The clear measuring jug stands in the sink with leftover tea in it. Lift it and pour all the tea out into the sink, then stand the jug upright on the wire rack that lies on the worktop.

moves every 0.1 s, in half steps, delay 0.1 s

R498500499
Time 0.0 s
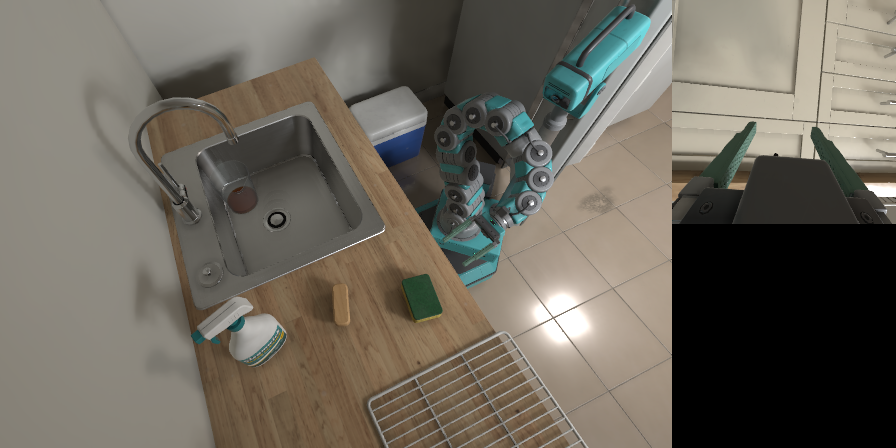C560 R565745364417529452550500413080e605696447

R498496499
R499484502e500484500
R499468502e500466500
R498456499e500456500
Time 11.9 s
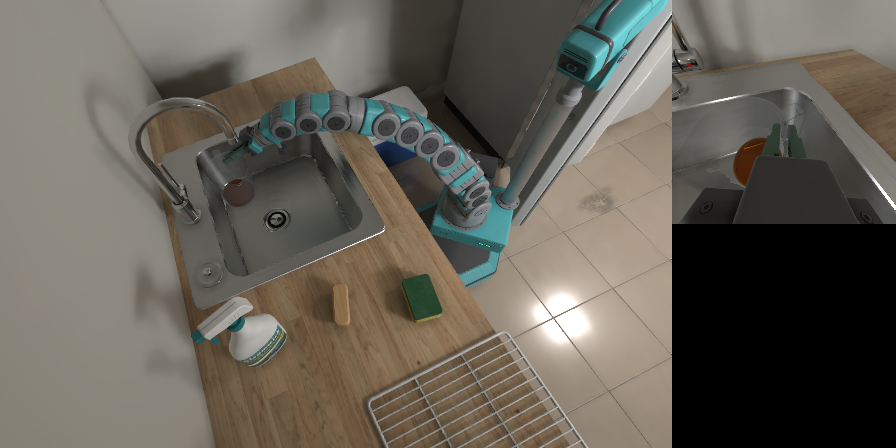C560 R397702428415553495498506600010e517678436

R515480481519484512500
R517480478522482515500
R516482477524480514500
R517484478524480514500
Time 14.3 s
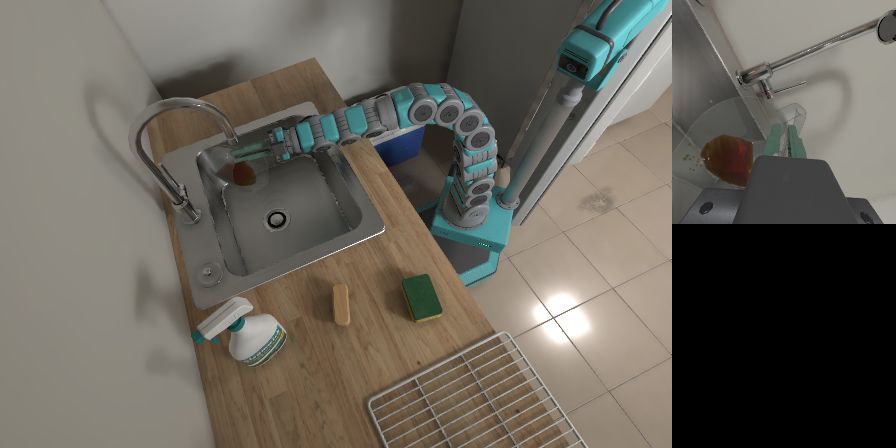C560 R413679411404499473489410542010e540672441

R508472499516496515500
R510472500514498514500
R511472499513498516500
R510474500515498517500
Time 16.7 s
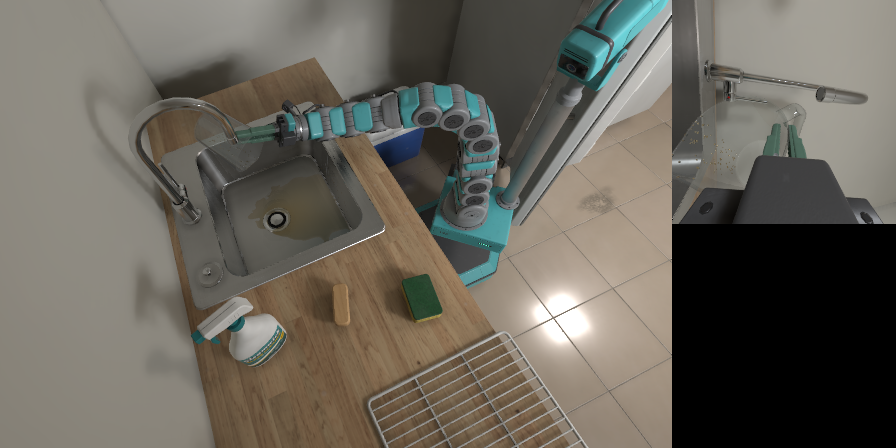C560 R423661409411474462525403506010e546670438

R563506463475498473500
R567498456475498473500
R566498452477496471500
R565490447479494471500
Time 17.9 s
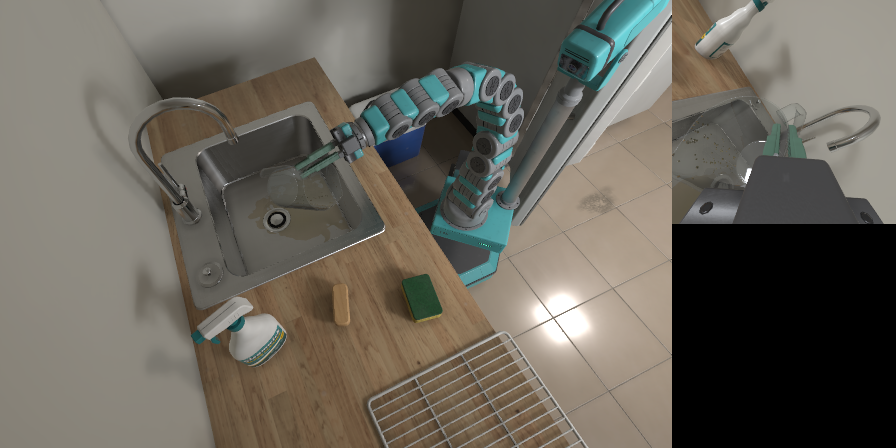C560 R466656375414518452457423547010e574657443

R557476438488486470500
R557480438489486469500
R558482439489486469500
R559486435490486467500
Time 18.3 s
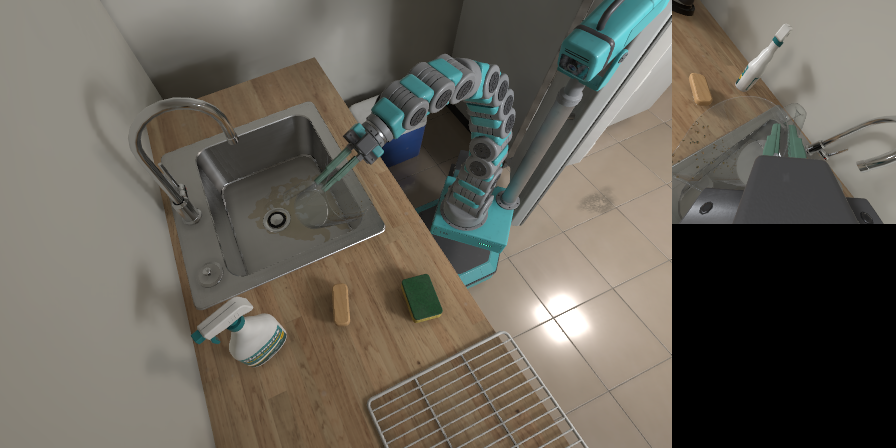C560 R479651361427534441435441547010e572653438

R562488431490488467500
R565488427490490467500
R568492424490490467500
R570496418490490467500
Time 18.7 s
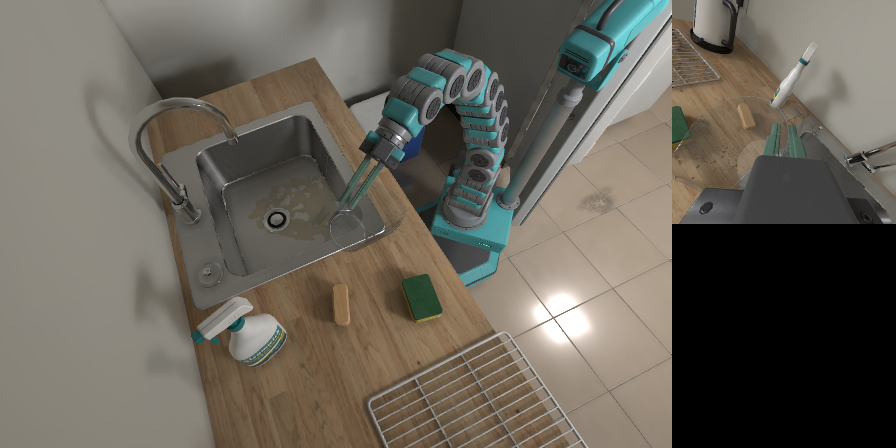C560 R493648346443547432418463544010e569651428

R574498416492492468500
R572500415492496471500
R571500413491498475500
R568502414492498481500
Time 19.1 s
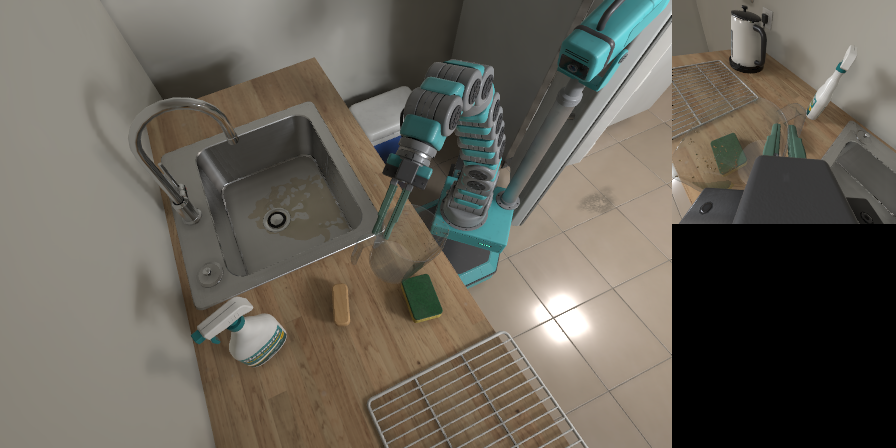C560 R509648327460554426409487540010e567652411

R568506416492500484500
R567512415494500485500
R566512417494502488500
R561520416496504492500
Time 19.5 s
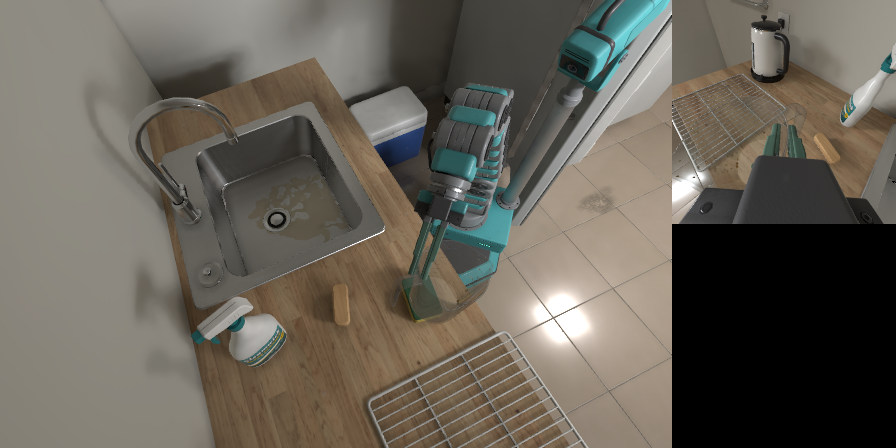C560 R525650307467555423408502540010e571655396

R558528416499504494500
R556534419499502494500
R552538421501504496500
R544538431
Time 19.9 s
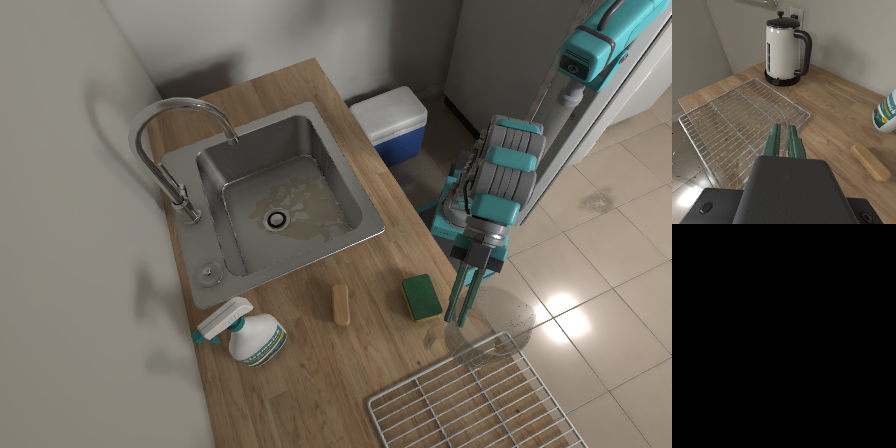C560 R538657288468556424410507543010e577659382

R534538440501502498500
R524524463501502498500
R517516475
R508512483
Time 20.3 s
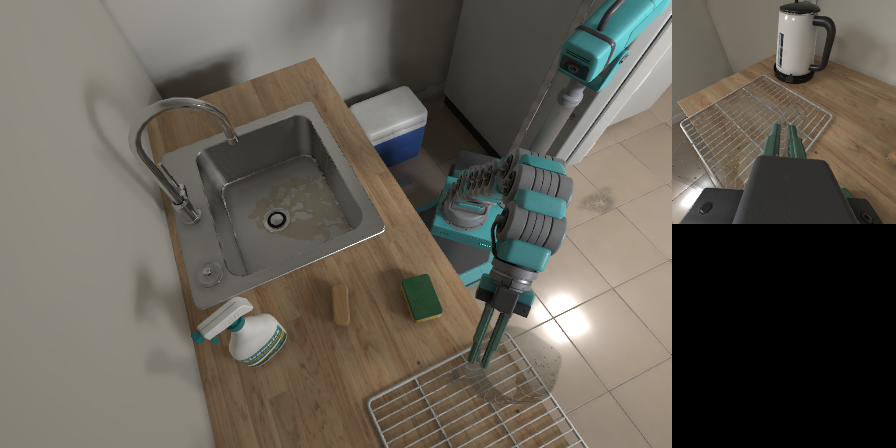C560 R546665274467558426411507545010e582665370

R505504494
R501500498
hold
hold
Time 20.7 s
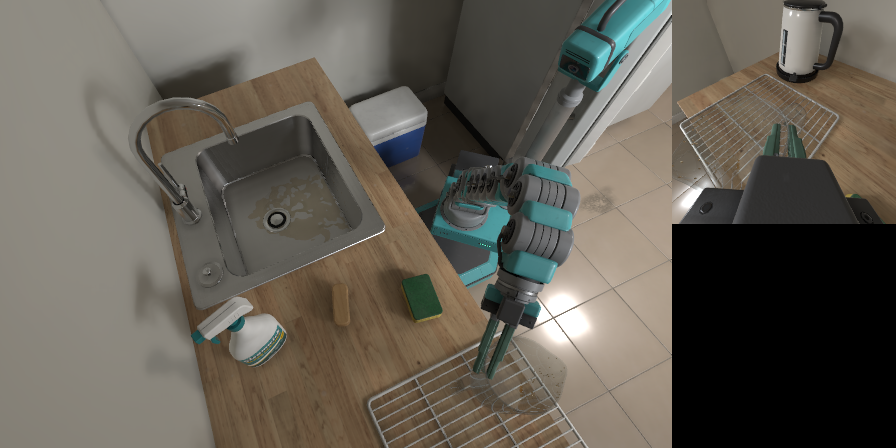C560 R548667271467558426411507545010e583666368

hold
hold
R496498505
R495498506498502499500
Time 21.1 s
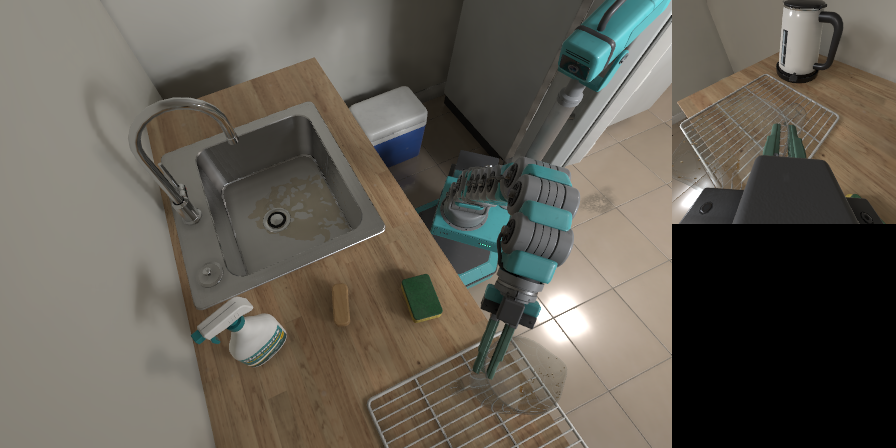C560 R548667271467558426411507545010e583666368

hold
R499498504501500498500
hold
hold
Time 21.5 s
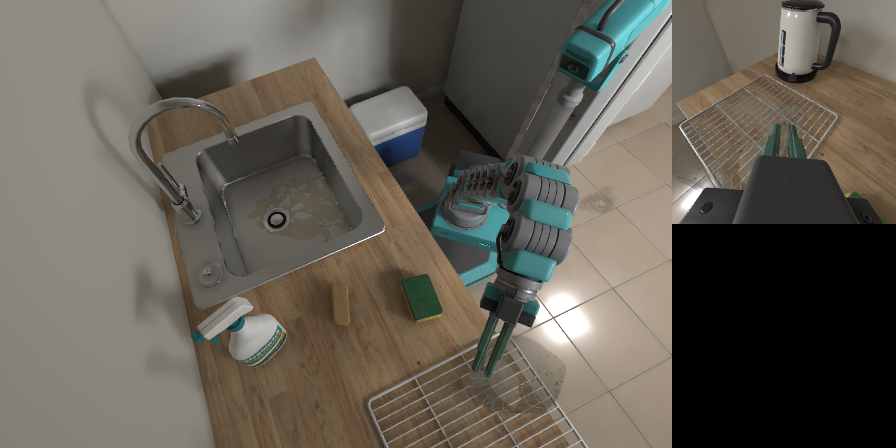C560 R548667272467559426411507546010e582666368

R500498503
R500504503
R499506504
R499508504
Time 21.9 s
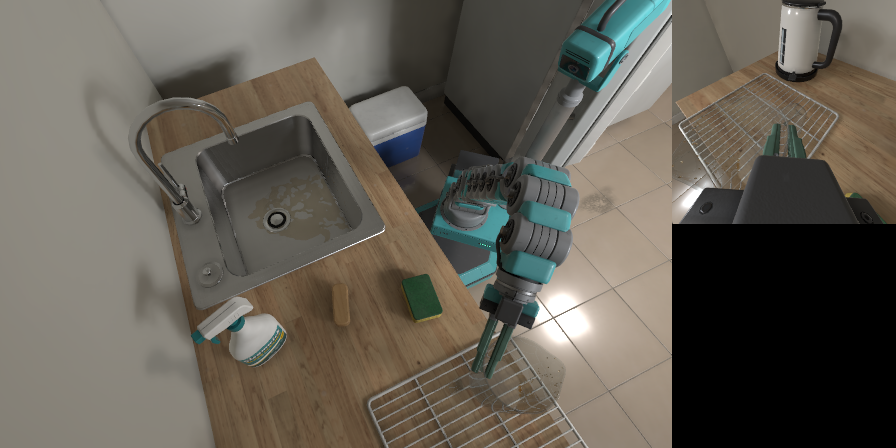C560 R548668272467559426411507546010e583665369

R499510502
R499498502
hold
hold
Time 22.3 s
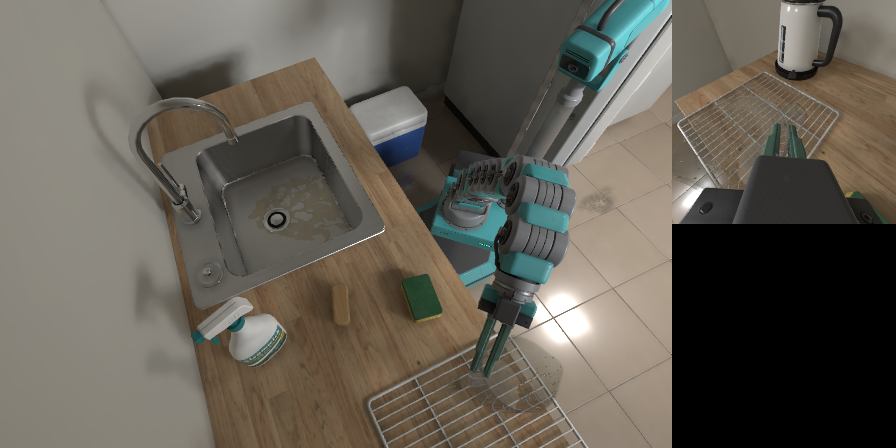C560 R548669272467559426411508546010e583664371

hold
hold
hold
R500498503499500502524
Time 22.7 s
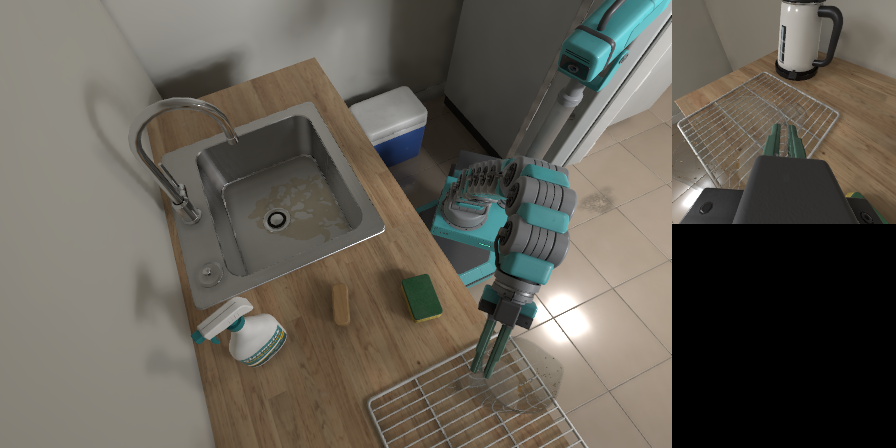C560 R548669272467559426411508546010e583664371

hold
hold
hold
hold
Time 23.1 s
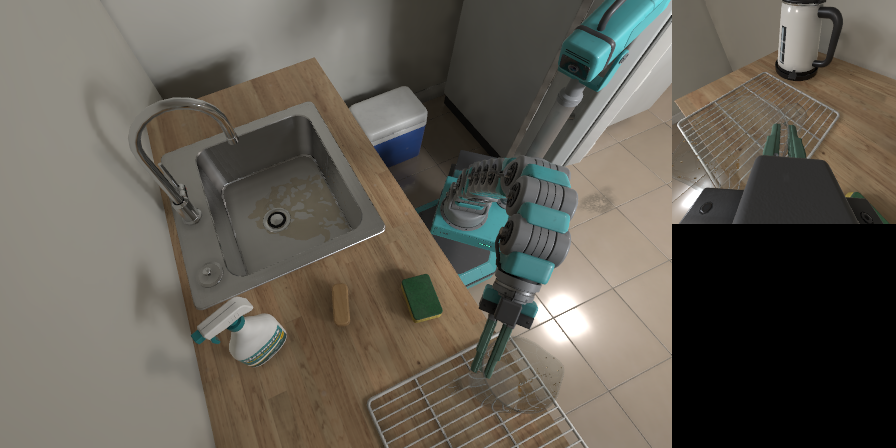C560 R548669272467559426411507546011e583664371

hold
hold
R498498503
hold
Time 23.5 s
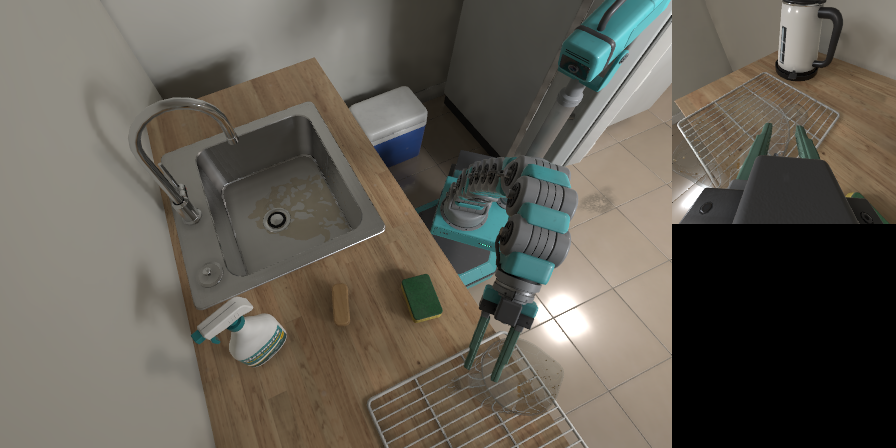C560 R548669272467558426411507546034e584664372

R499494507
R503486515
R512472530
R521456547496500502500
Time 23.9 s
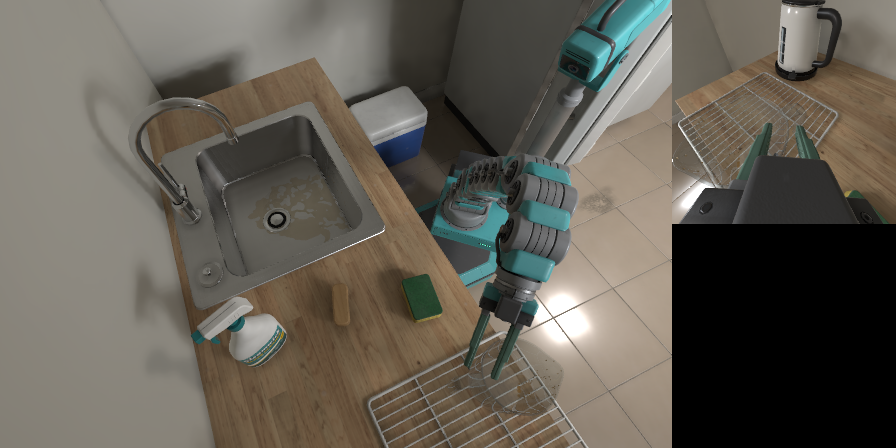C560 R548668273466558426411507546034e584663372

R526450561493500502500
R526452567492500504500
R528456568488500506540
R530462572485500506540
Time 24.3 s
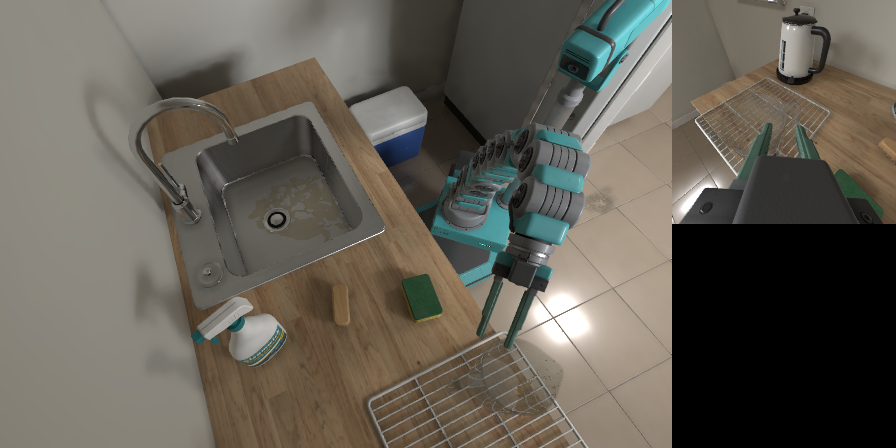C560 R553658285465554423411507545034e589656387

R530466575485500506540
R528470568485500506540
R524476557485500506534
R515484542489500504500
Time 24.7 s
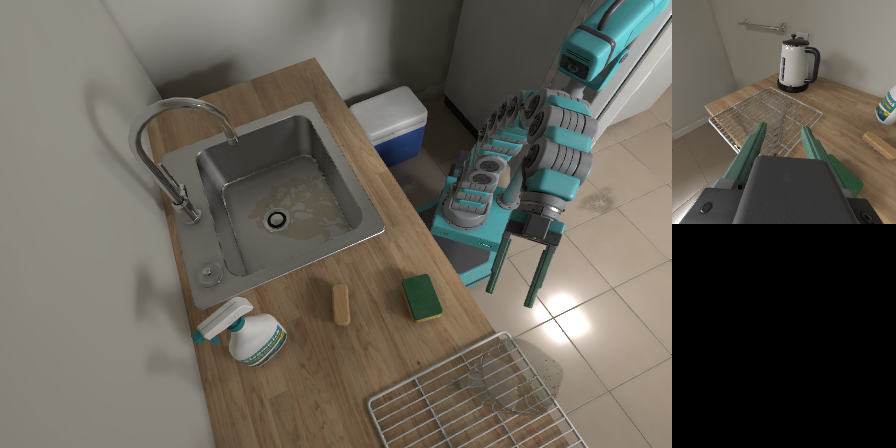C560 R560651300463542418411508545055e599651410

R507492526493500502500
R503496510
hold
hold
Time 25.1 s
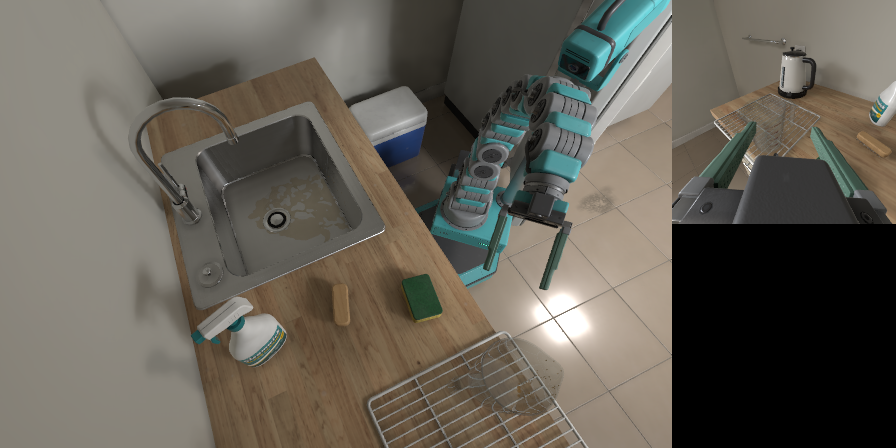C560 R563648307462536415411509544080e603651419

hold
hold
hold
hold
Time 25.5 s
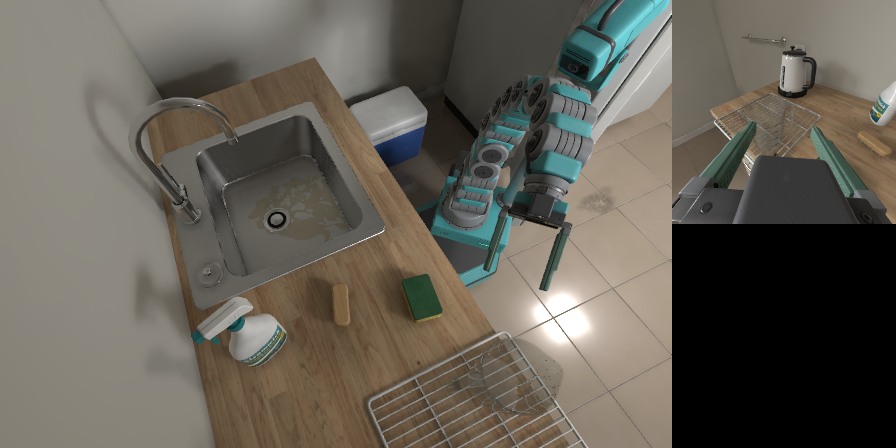C560 R563649306462536415411509544080e603651419

hold
hold
hold
hold
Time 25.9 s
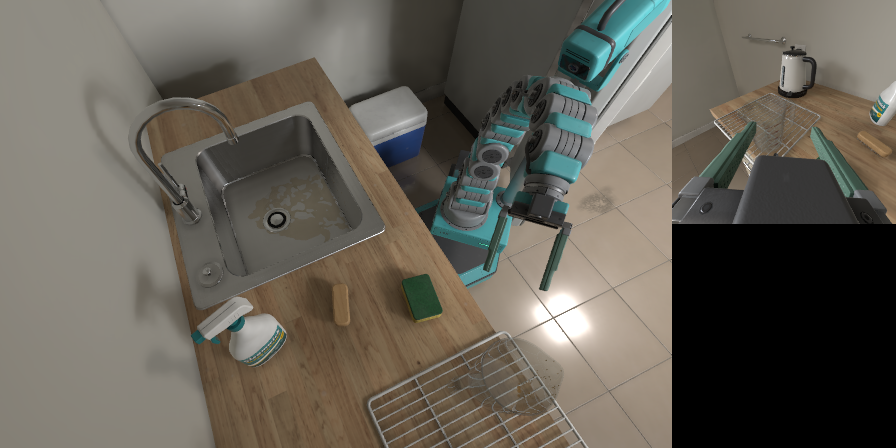C560 R563649306462536415411509544080e603651419

hold
hold
hold
hold
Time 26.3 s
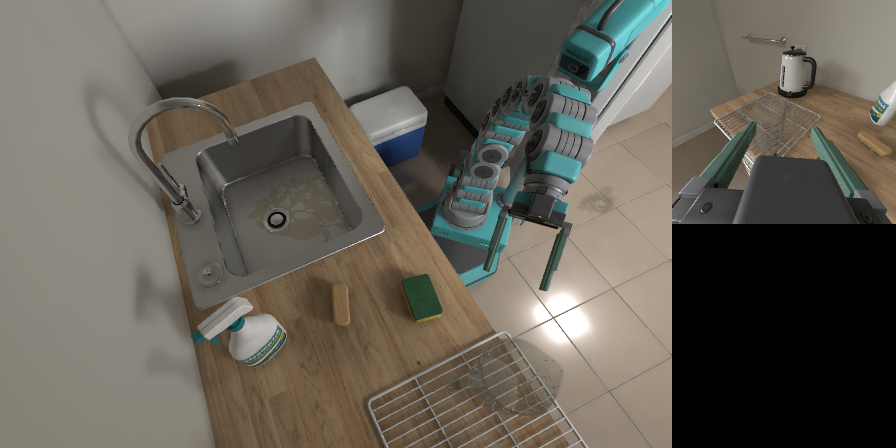C560 R563649306462536415411509544080e603651419

hold
hold
hold
hold
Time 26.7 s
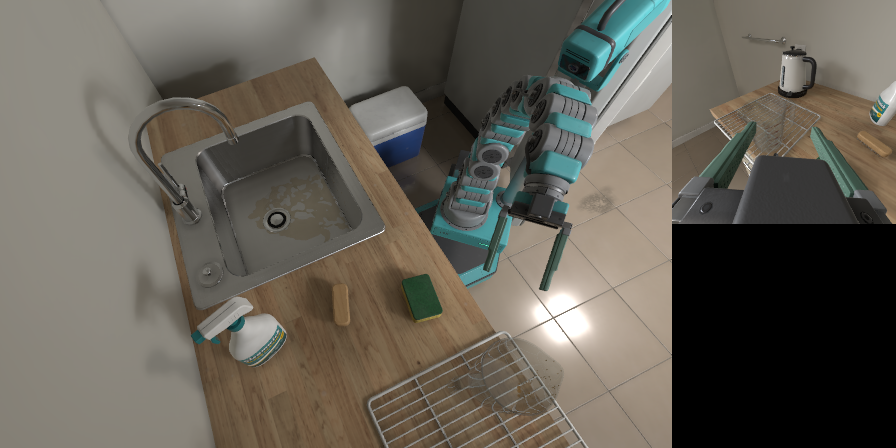C560 R563649306462536415411509544080e603651419

hold
hold
hold
hold
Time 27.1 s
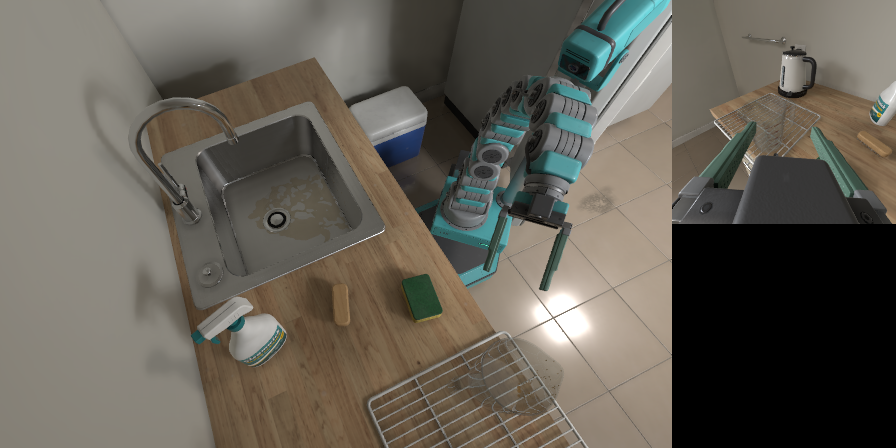C560 R563649306462536415411509544080e603651419

done
